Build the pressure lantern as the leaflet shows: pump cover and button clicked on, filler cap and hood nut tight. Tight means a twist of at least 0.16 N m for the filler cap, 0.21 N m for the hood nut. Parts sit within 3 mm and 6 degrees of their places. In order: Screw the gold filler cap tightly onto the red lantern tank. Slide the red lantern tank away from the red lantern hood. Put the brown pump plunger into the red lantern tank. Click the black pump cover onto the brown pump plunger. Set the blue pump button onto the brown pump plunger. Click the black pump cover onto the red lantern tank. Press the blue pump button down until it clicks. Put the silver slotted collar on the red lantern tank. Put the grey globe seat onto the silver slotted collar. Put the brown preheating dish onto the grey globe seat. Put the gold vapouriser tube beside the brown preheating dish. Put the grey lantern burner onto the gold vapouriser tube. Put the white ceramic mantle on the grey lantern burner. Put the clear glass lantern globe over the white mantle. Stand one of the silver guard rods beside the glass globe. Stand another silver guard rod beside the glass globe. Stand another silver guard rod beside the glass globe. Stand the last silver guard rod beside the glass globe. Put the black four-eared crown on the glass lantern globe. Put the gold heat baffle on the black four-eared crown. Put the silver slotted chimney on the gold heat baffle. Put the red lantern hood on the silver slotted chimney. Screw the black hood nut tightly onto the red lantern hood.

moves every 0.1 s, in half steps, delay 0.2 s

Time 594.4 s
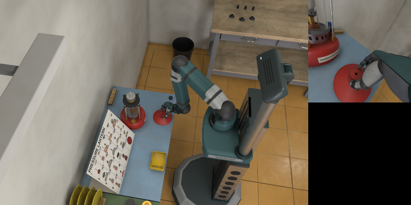C555 R513930529460591488472500596030t515516625i515577626m507543574e532797521

Rt500500501i500501500m500500501
Rt499500500
Ri500502500
Rt500503500i500499500
Rt500508499i500493499m500500499
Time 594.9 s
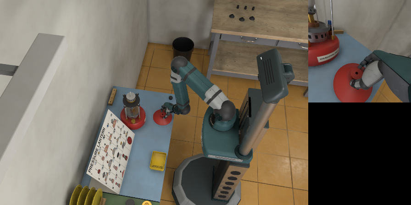C555 R512931529459591488472500596026t515517624i516575625m506543574e532799521

Rm500500497
R500502500
R500500500m500500497
Rm500500497
R502498499
hold
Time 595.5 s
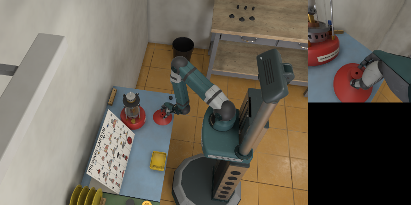C555 R512931529459591488472500596026t515518624i515574625m506543571e532798521

R500498500
R501496502t501507499i501494499m500501499
R500494500t500506499i500495499m500501498
R500490500m500500497
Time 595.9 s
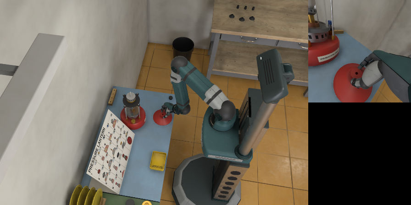C555 R512931529459591488472500596021t515522624i515571625m506543569e532798521

R500486500m500500497
R500480500
R500478500
R500484500t501507499i502493499
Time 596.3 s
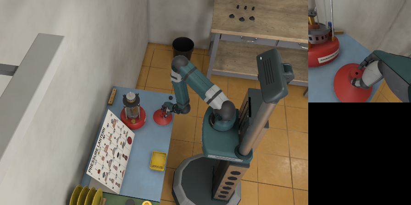C555 R512929529459591488472500596020t515522624i515571625m506544566e532796521

Rt501508499i502492499m500501499
Rt501510498i502490498m500501498
Rt501511498i501489498
Rt501513497i501487497
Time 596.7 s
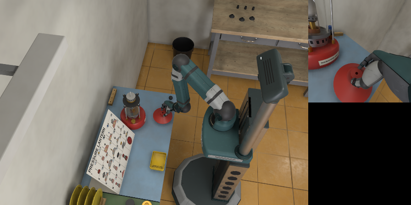C555 R512926529459591488472500596020t515522624i515571625m506544565e533793520

hold
Rt502514497i502486497
hold
hold
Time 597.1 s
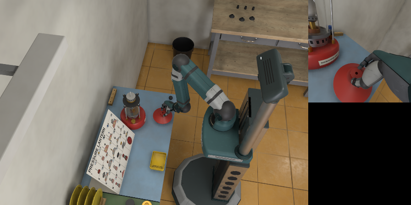C555 R512926529459591488472500596020t515523624i515570625m506545563e533793520

R500488500
R500474500
R496450502
R492430502500498500500
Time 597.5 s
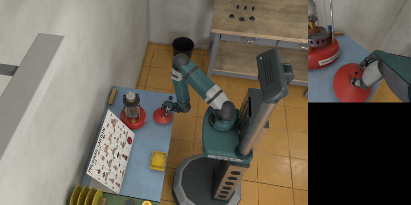C555 R512925529459591488472500596020t515523624i516570625m506545563e533792520

R485410505
R479400508500498500500
R474396511500498500500
R469396513500496500500
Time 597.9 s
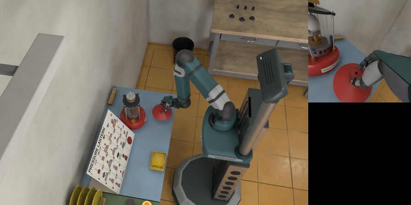C555 R511912530460591488472500596020t515523624i516570625m506545563e538778514

R465398515
R464398518500496500500
R461398519
R459398516500496500500
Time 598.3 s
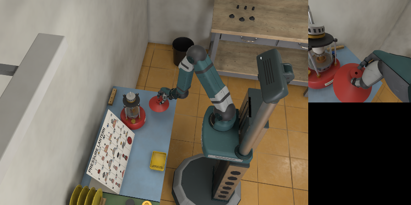C555 R505891533460591487470500595020t515523624i516570625m506545563e550758501

R453402514500494500500
R447404510500494500500
R438410506500492500500
R431416501500490500500
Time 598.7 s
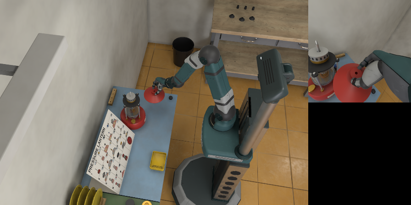C555 R497871536460591486467500594020t515523624i516570625m506545563e562747489

R430430494500490500500
R436444492501490502500
R452466488501492502500
R468482489500494500500
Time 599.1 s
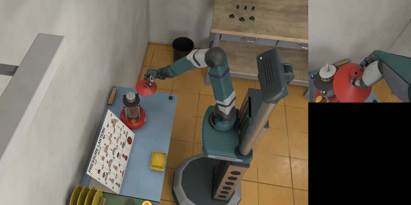C555 R484854537461591484461500592020t515523624i516570625m506545563e567744482

R483494493
R494498496
hold
hold
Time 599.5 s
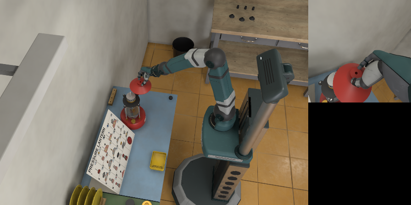C555 R477849535462591482457500590020t516523624i516570625m506545563e566744481

hold
hold
hold
R490500494500498500500
R480500486500496500500
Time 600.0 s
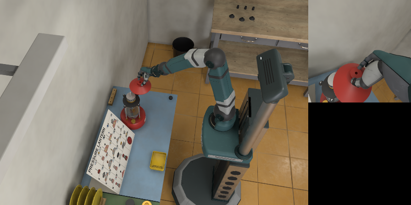C555 R477849535462591482457500590020t516523624i516570625m506545563e566744481

R464500477500492500500
R455500473500490500500
R449502469500488500500
R451502468500490500500
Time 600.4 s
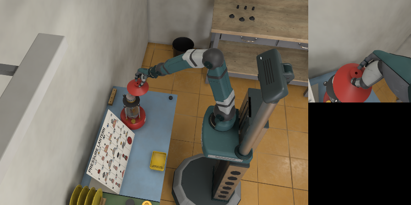C555 R472849532463591480453500589020t516523624i516570625m506545563e564745481

R457500472500492500500t503514497i501487497
R470500479501494502500
R483502488501496502500
R496508496
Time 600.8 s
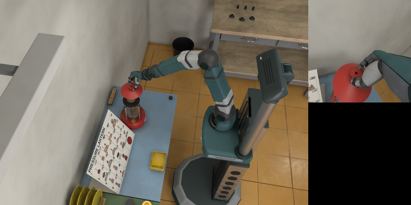C555 R463850526464591478448500585020t516523624i516570625m506545563e559747482

R499514498
R502516499
R502518499
R500518500
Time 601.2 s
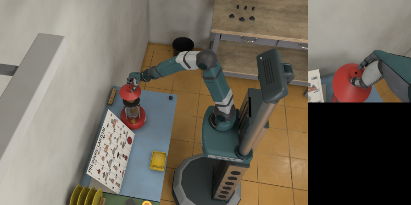C555 R461852525464591478447500585020t517523624i515570625m506545563e557748482

R500518500t500514497
R500520500
R500522500
R500526500
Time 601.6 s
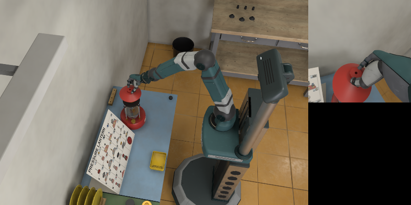C555 R461855525464591478447500585019t517523624i515570625m506545563e555749483

R500528500
R500528500
R500522500
R500516500
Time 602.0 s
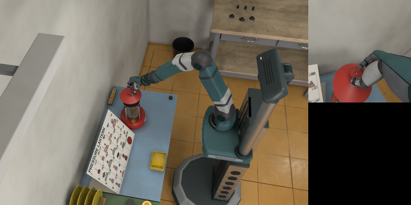C555 R461861525464591478447500585019t516523624i515570625m506545563e552751485

hold
hold
hold
hold
hold
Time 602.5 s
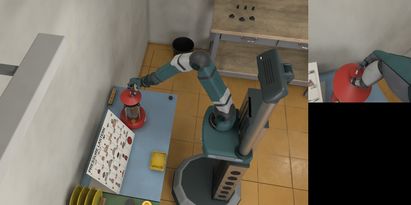C555 R461863525464591478447500585020t516523624i515570625m506545563e550752486

hold
Rt500507499i501493499
Rt500501500i500499500
R500498500t500498500i500502500
R500496500t500496500i500504500
R504492503502498499500t500494500i500506500m500499503
R510488506505496497500i500506500m500499507
R530486521510494493500t499497500i500503500m500498507
R552490537515492490500m500499507
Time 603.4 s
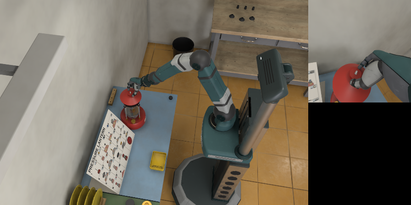C555 R462862525465591478446499584027t516518624i515575625m506544564e551752486

R569504550516494488500m500500505
R578520559518496487500
R582534562518496487500
R582542562518496487500m500500501
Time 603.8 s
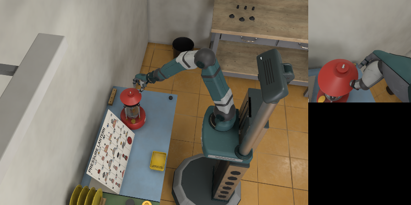C555 R473862533472595486442495581029t515516624i515577625m506543573e556749486

R580550559517496485500
R575560557516496483500
R568570551516492483500
R561580546518488482500
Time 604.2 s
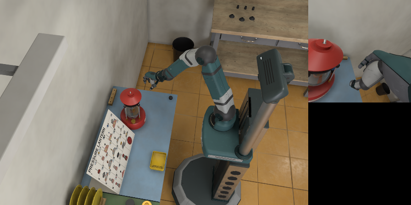C555 R489871545482598497439491579029t515516624i515577625m506543574e558750492

R553588539517486480500
R548596534517484480500
R545596532515484481500
R546596531515484481500
